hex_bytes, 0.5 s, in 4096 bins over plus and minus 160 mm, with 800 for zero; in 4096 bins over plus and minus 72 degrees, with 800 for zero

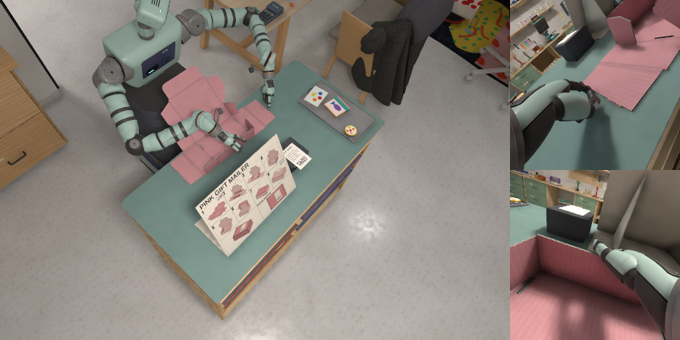R -12 1393 850, 46 86 24, 59 -9 -80, 0, tips 54 80 67, 19 68 88, 5 71 94. L 124 1417 1114, -16 98 -15, -41 7 91, 0, tips 28 -65 79, 21 -92 102, 4 -34 54. Base. Camera 2239, 5 89 46, 100 -5 0

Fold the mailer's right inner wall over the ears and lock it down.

800800800800800800FFF8008008008008008007F47F57FD8517E67D7802A3980AFFF80080080080D7FE807800800800800800800
